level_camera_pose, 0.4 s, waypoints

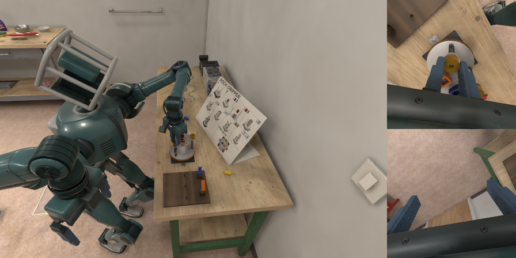R -230 488 237, 0 100 0, 29 0 96, 110. L -65 681 689, -1 100 0, -72 -1 70, 23. Base. Camera 820, 2 66 75, 100 -3 0
R442622309500600500529500596110 L484670422499600500428499570023 B500500500

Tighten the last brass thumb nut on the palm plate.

L484670422499600500520500598014
